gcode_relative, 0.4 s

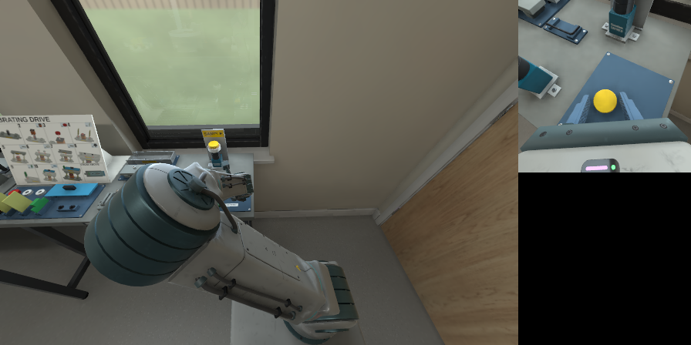R 462 254 830, 53 34 -78, 54 -84 0, 55. Base. Camera 3 145 1420, 69 -5 -73, -7 -100 0

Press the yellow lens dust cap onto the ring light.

G91 G1 X2.7 Y1.6 Z-4.8
